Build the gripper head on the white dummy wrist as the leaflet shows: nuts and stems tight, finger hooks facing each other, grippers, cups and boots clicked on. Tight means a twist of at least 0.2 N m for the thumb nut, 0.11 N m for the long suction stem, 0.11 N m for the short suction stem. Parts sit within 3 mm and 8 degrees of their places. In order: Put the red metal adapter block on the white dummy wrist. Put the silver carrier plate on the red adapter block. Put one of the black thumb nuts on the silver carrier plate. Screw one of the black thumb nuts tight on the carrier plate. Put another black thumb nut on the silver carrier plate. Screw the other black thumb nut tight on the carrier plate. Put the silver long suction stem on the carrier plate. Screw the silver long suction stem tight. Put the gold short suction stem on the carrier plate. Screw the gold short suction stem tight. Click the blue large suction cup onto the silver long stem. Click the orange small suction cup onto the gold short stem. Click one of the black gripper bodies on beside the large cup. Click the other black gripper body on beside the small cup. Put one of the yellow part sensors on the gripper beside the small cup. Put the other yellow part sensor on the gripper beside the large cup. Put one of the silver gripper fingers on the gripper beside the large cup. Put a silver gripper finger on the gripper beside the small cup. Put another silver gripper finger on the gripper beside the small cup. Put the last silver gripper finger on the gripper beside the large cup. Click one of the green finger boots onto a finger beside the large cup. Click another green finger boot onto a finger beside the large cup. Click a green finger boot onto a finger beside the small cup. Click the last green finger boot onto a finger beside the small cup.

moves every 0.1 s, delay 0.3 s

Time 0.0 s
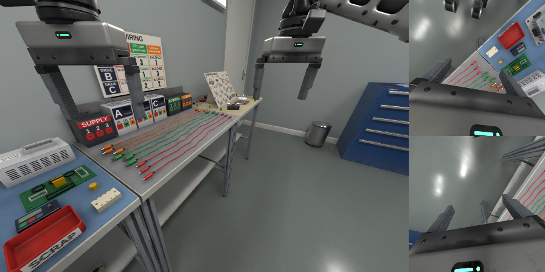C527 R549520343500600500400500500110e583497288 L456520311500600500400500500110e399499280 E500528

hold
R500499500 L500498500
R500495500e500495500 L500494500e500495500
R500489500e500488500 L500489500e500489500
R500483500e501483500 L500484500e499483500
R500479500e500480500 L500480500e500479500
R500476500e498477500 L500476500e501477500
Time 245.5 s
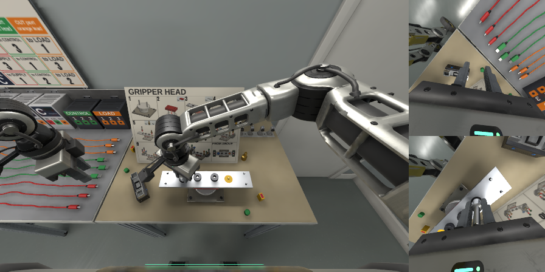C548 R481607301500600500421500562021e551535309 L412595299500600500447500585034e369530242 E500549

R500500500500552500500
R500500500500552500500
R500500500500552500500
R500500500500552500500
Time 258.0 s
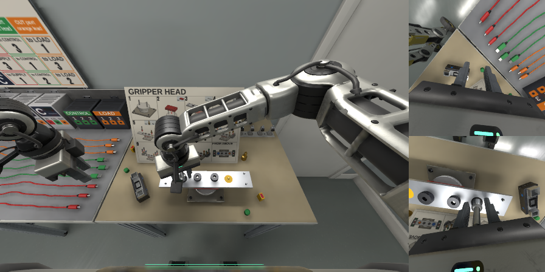C548 R481608301500600500411500454033e550533310 L412595299500600500447500585034e369530242 E500549

R500500500500468500500
R500500500500488500500
hold
R500500500500500500467
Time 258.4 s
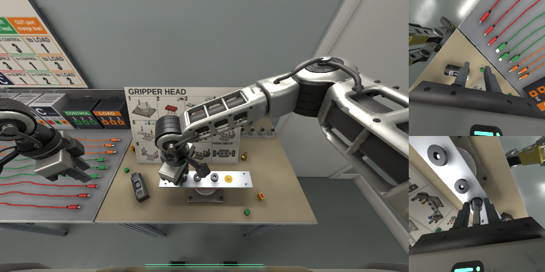C548 R481608301500600500471500404033e550532310 L412595299500600500447500585034e369530242 E500549

hold
hold
hold
R500500500500504500500
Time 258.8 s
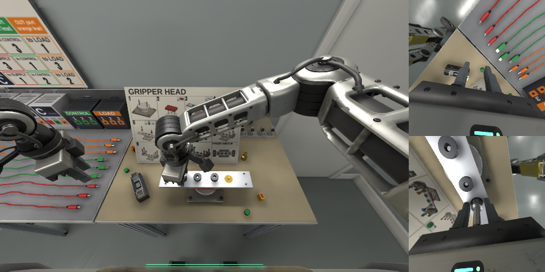C548 R481608301500600500482500402032e550532310 L412595299500600500447500585034e369530242 E500549

R500500500500523500500
R500500500500544500500e499499499
R500500500500553500500
R500500500500555500500
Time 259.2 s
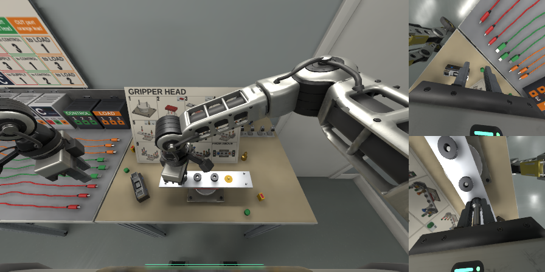C548 R481608301500600500480500402021e550532310 L412595299500600500447500585034e369530242 E500549

R500500500500555500500
R500500500500555500500
R500500500500555500500
R500500500500555500500
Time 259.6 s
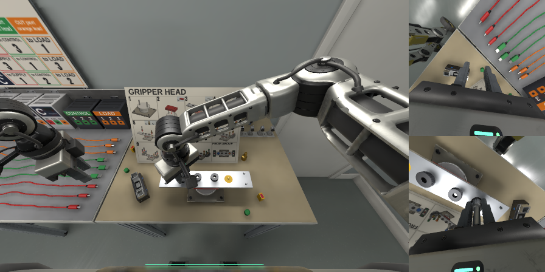C548 R481608301500600500420500440021e550532310 L412595299500600500447500585034e369530242 E500549

R500500500500555500500
R500500500500555500500
R500500500500555500500
R500500500500554500500
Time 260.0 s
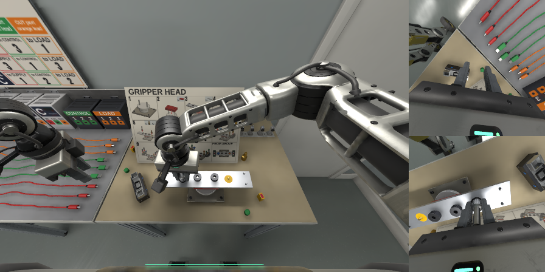C548 R481608301500600500402500518021e550534309 L412595299500600500447500585034e369530242 E500549

R500500500500554500500
R500500500500555500500
R500500500500555500500
R500500500500555500500e501501500
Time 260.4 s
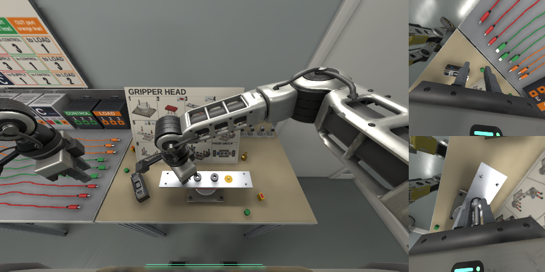C548 R481608301500600500446500584021e551536309 L412595299500600500447500585034e369530242 E500549

R500500500500555500500
R500500500500555500500
R500500500500555500500
R500500500500555500500
